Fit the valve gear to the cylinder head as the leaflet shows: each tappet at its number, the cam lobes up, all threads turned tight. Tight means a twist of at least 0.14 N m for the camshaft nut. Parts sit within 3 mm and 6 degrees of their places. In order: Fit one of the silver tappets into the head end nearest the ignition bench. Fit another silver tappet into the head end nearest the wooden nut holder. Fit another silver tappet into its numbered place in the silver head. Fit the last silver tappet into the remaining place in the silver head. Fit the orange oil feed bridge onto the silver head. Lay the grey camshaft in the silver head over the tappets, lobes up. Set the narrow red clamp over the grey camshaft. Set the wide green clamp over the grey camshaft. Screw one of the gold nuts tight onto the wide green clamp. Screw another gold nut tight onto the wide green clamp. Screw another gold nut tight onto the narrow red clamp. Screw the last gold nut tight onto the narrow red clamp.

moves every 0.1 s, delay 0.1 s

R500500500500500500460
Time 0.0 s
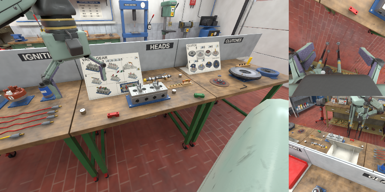C536 R452540323500600500576500566120e416523252 E459536

R496505504500500500460
R489513511500499500460
R479524522500498500460
R471533531500498500460
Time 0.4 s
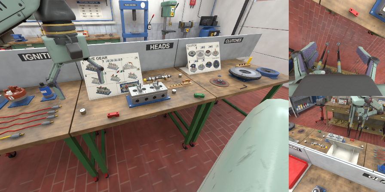C536 R449544326500600500575500566106e415524253 E459536

R466540536500497500460
R464541537500497500460e491520517
R464541538501497501462e493519518
R464542539501497501500e495519520
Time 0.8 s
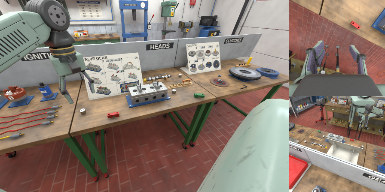C536 R435560341501600499572500569070e411532260 E459536

R464542538501497501500e496522522
R463541538501497501500e497523523
R463541538501497501500
R464541538501497500500
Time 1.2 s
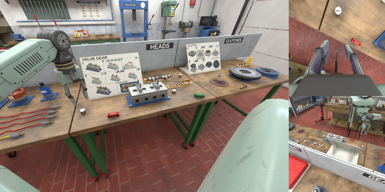C536 R419577357500600499569500572046e409541270 E459536

R465541537501497501500
R465541537501497501500
R474536528
R485532516501499501500
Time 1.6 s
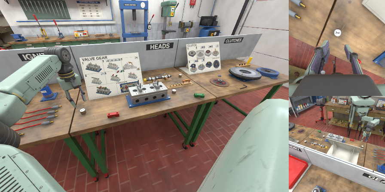C536 R405594372501600499566500575046e411551282 E459536

R494522506
R498512502
R499505500
hold
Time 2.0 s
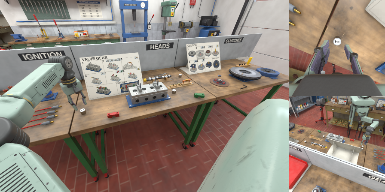C536 R403602374500600500566500575046e411556286 E459536

hold
hold
R499510502
R498520503
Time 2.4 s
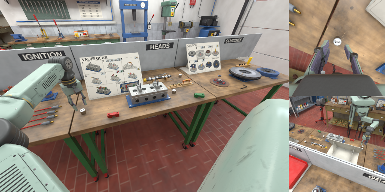C536 R402604374500600500566500575046e411557286 E459536

R498522502
R500516501
R500510500
R500507500
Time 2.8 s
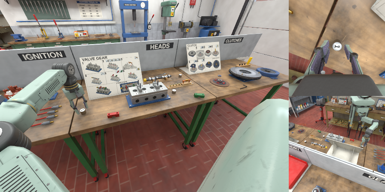C536 R402611375500600500566500575046e410560286 E459536

hold
hold
hold
R500500500500500500460
R500500500500500500460
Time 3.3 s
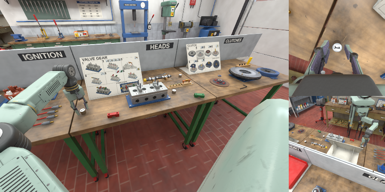C536 R402612375500600500566500575046e410561285 E459536

R500500500500500500460
R500500500500500500461
hold
hold
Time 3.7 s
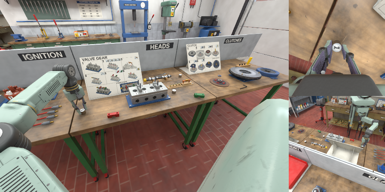C536 R402612375500600500566500575029e410561285 E459536

hold
hold
hold
hold
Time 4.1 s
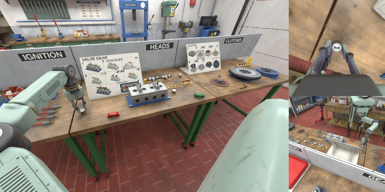C536 R402612375500600500566500575028e410561285 E459536

R500494499
R499483498500499500500
R494473488500496500500
R485469471500491500500
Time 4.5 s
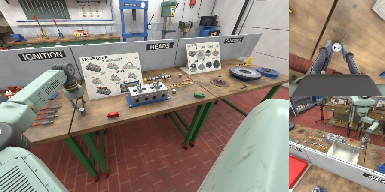C536 R402609374500600500566500575028e410559285 E459536

R477469456500486500500
R474473449500484499500
R474476447500484499500
R473477448499483500500
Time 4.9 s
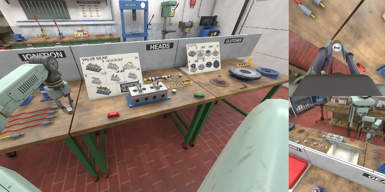C536 R394597359500600501552500586028e405553270 E459536

R473477448499483500500
R473476446499483500500
R473476446500483499500
R473476447500483499500
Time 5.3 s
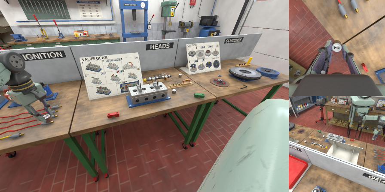C536 R383587336499600500529500596028e402547250 E459536

R473477448499484500500
R473476446499483500500
R475478450499484500500
R476479453500485500500
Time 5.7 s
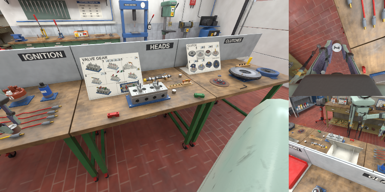C536 R372577314500600500505500600028e404543234 E459536

R481483462500488500500
R486488474499492500500
R493494486499496500500
R497498495
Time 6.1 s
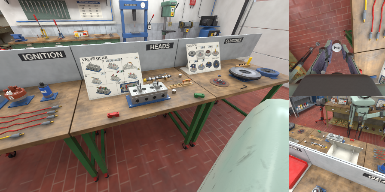C536 R363569297500600500487500599028e407540224 E459536

hold
hold
hold
hold
B501497499
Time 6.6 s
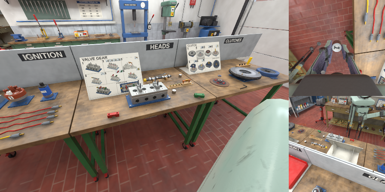C536 R363569296500600500486500599028e407540224 E459536

B502493497
B503489495
B503485493
B504482491
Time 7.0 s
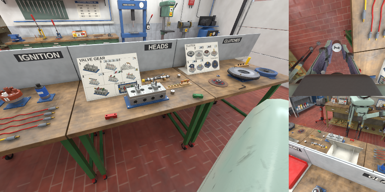C536 R363569296500600500486500599028e407540224 E459536

B505478490
B505475489
B506472487
B507469485
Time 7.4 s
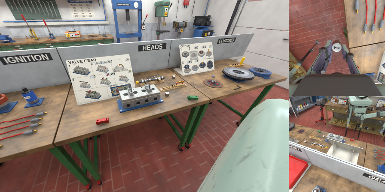C536 R363569296500600500486500599028e406540222 E459536

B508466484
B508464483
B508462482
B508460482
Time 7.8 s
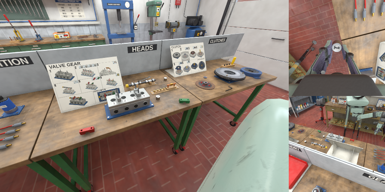C536 R363569296500600500486500599028e406540222 E459536

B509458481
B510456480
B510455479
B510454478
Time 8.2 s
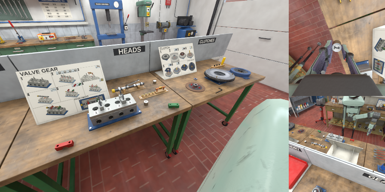C536 R363569296500600500486500599028e407540224 E459536

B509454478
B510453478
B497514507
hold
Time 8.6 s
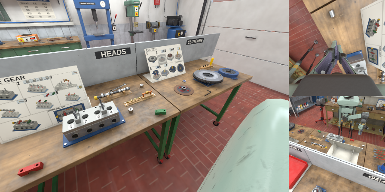C537 R363569296500600500486500599000e405540222 E459536

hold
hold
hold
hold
